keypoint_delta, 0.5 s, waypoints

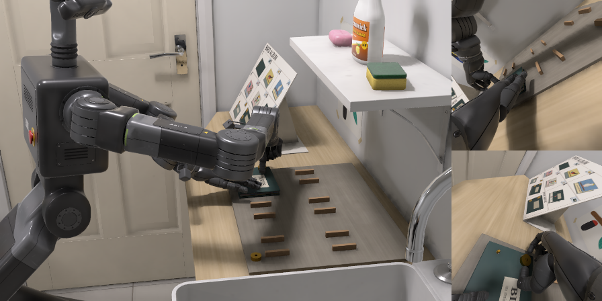R 86 755 1597, 0 100 0, 12 0 99, 19, tips 16 23 106, 17 70 108, 6 44 70, -10 40 62, -22 40 56. L -26 792 1456, 21 98 5, -95 22 -23, 30, tips 56 -104 74, 26 -144 97, 4 -153 102, -18 -145 97, -40 -123 85. Base. Camera 1560, -1 40 92, 100 3 0

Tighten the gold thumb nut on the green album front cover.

R500502502530500514470500484t500500500i501500500m500499504r500500504l500500502 L505509502498497500470508493t500501500i500500500m501526521r500500500l500500500 B500500500
